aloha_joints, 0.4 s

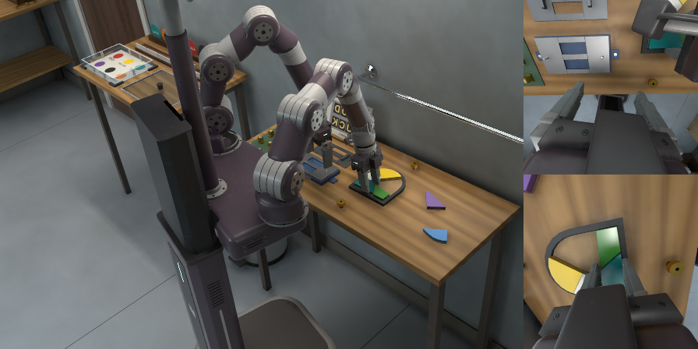R joints -26 46 23 85 -17 29 118, 451 -35 32, 3 -14 -99, -98 -21 0, 41. L joints -20 12 33 114 0 21 21, 340 86 125, 0 0 -100, 0 -100 0, 94. Torso joints 684. Base. Camera -429 -1226 1226, 32 73 -60, 87 -48 -13
[-0.355, 0.205, 0.582, 1.995, -0.006, 0.362, 0.364, 1.00, -0.449, 0.799, 0.406, 1.483, -0.291, 0.500, 2.065, 0.44, 0.684, 0.000, 0.000, 0.000]

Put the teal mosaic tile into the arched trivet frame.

[-0.356, 0.205, 0.582, 1.995, -0.006, 0.362, 0.364, 1.00, -0.452, 0.805, 0.409, 1.481, -0.294, 0.495, 2.063, 0.33, 0.684, 0.000, 0.000, 0.000]
